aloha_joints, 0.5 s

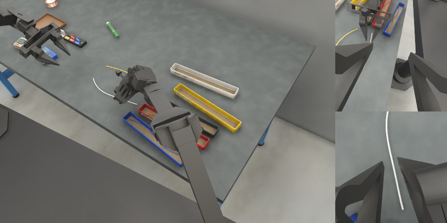R joints 50 54 53 33 48 120, 416 90 44, -2 62 -79, 100 5 2, 20. L joints 12 -3 120 61 69 72, 354 238 217, -5 -83 -56, -100 5 1, 50. Camera -56 -451 850, 47 34 -81, 48 -87 -9
[0.204, -0.061, 2.087, 1.071, 1.209, 1.264, 0.76, 0.879, 0.935, 0.927, 0.583, 0.838, 2.091, 0.30]

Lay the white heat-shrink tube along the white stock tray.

[0.204, -0.061, 2.087, 1.071, 1.209, 1.264, 0.76, 0.893, 1.025, 0.851, 0.556, 0.829, 2.107, 0.30]
